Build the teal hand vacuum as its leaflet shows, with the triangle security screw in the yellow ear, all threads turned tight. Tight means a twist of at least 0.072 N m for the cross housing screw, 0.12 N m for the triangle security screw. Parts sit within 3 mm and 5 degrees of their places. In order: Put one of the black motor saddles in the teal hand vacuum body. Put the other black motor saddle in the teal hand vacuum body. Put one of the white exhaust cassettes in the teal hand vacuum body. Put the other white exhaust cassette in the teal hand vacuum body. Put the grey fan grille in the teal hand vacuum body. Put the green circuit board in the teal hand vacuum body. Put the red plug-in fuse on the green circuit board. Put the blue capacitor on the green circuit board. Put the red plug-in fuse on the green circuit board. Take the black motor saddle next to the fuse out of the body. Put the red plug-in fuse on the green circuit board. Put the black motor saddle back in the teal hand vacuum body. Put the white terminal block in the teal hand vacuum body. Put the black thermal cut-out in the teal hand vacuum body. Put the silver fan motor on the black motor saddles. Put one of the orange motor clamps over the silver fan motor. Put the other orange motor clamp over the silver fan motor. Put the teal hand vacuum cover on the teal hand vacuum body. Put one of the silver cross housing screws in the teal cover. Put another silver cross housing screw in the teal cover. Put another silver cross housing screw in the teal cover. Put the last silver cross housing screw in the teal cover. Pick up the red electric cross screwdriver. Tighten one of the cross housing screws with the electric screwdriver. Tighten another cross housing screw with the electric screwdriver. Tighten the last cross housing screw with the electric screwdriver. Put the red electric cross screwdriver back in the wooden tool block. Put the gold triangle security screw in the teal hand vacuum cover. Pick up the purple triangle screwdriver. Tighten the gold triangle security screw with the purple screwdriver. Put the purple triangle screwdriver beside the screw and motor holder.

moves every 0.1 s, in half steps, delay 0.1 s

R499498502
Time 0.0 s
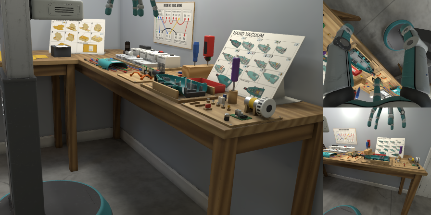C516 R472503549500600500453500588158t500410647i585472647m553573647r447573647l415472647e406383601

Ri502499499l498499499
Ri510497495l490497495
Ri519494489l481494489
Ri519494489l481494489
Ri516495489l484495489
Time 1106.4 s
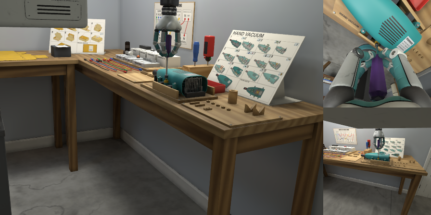C516 R507542591501600494542495410019t500481645i519494646m511514645r490513644l484495645e461415528

R500496496500392500500t501520488
R499496497500394500500t501520487
R499498497500396500500t501520487
R499498497500398500500t501520488
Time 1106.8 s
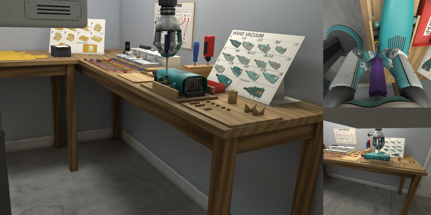C516 R507542591504600496595495468019t500481645i519494646m511514645r490513644l484495645e460414527

R500498496500398500500t501520488
R500496496500398500500t501520488
R499496497500400500500t501520488
R499498497500402500500t501520487
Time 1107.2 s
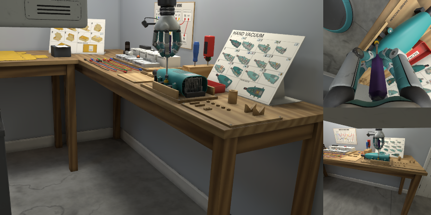C516 R507542591506600500591495542019t500481645i519494646m511514645r490513644l484495645e460412526

R499498497500402500500t501520487
R499498497500402500500t501520487
R499496497500402500500t501520488
R498496499500404500500t501520488
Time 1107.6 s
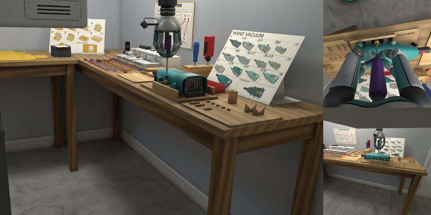C516 R507542591504600504539495592019t500481645i519494646m511514645r490513644l484495645e460412525

R498496499500404500500t501520488
R499498497500404500500t501520488
R499498497500404500500t501520487
R499498497500408500500t501520487
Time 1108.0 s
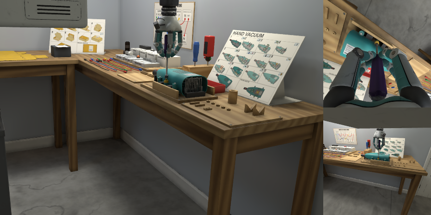C516 R507542591500600505468495595019t500481645i519494646m511514645r490513644l484495645e461412525

R499498497500422500500t501520487
R499500497500446500500t501520488
R499502497500474500500t501520488
R499504497500496500500t501520488
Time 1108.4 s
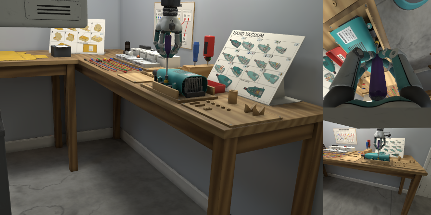C516 R507543591498600505432495573019t500481645i519494646m511514645r490513644l484495645e462413525

R499504497500506500500t501520487
R499504497500510500500t501520487
R499502497500510500500t501520487
R499500497500508500500t501520488
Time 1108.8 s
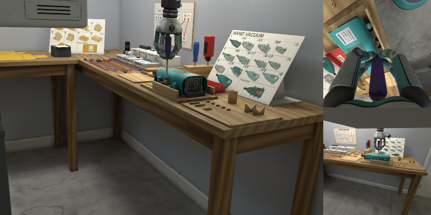C516 R507544591498600504437495577019t500481645i519494646m511514645r490513644l484495645e462414526

Rt501520488
Rt501520488
Rt501520487
Rt501520487
R498498496503506499500t501520487
R498498496503520499500t501520487
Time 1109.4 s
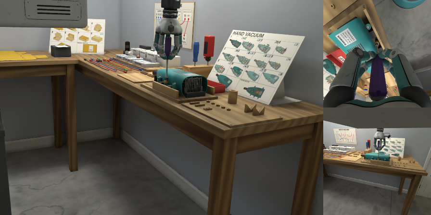C516 R507544591498600505438495579019t500481645i519494646m511514645r490513644l484495645e462414526

R499498497500542500500t501520488
R499498497500570500500t501520488
R499498497500590500500t501520488
R499498497500596500500t501520488
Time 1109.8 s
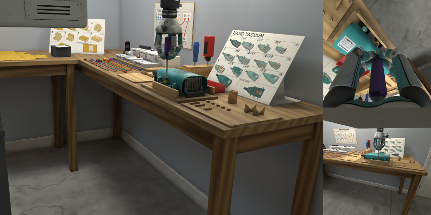C516 R507544591500600505474495596019t500481645i519494646m511514645r490513644l484495645e462413526

R499498497500596500500t501520487
R499498497500598500500t501520487
R499498497500598500500t501520487
R498498496500598500500t501520488
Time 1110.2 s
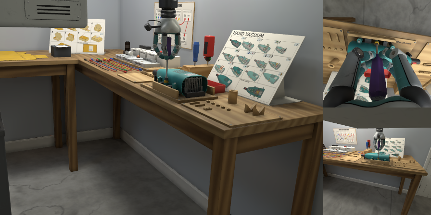C516 R507544591504600503545495589019t500481645i519494646m511514645r490513644l484495645e461413526

R498498496500598500500t501520488
R499498497501598498500t501520488
R499498497501598498500t501520488
R498498496502598501500t501520488
